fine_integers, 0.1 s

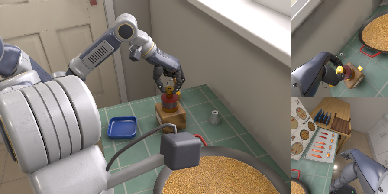R 459 -257 279, 25 18 -95, -2 -98 -19, 96, tips 15 -12 123, 21 106 124, 4 106 125, -13 107 122, -28 104 102. L 534 347 154, 0 0 -100, -100 5 0, 20, tips 15 -31 123, 25 -64 125, 6 -67 125, -9 -40 59, -21 -40 53. Base. Camera 481 -351 633, -3 81 -58, 100 -3 -8
45854,-25706,27909,-29278,627,-3762,9600,1493,-1203,12306,2112,10564,12424,394,10632,12533,-1255,10668,12163,-2814,10436,10223,53396,34725,15379,21597,-22780,18,1995,1531,-3062,12342,2516,-6413,12533,566,-6701,12530,-948,-4009,5851,-2106,-3970,5280,0,0,0

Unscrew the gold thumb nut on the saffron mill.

45827,-25654,27926,-29270,621,-3782,9600,1492,-1200,12307,2113,10562,12425,393,10631,12533,-1256,10666,12164,-2815,10434,10224,53319,34720,15383,26403,-17000,-111,633,1531,-3762,12142,2316,-5913,12333,666,-6201,12330,-956,-4098,5697,-2071,-3983,5207,-17,2,5
